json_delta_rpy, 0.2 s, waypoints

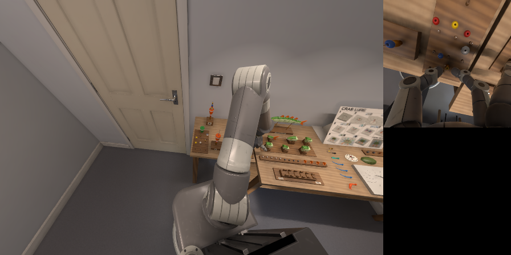R 349 -388 50, 0 0 -100, -14 -99 0, 18, tips 0 -22 176, 30 125 157, 0 20 178, -30 125 157. Camera 13 134 871, 61 -18 -77, -29 -96 0

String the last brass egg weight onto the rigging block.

{"arm": {"position": {"x": -0.7, "y": -1.0, "z": -7.5}, "thumb": {"thumb_x": 0.0, "thumb_y": 0.2, "thumb_z": 0.2}, "index": {"index_x": 0.0, "index_y": 0.2, "index_z": 0.4}, "middle": {"middle_x": 0.0, "middle_y": 0.4, "middle_z": 0.1}, "ring": {"ring_x": 0.0, "ring_y": 0.1, "ring_z": -0.1}}}
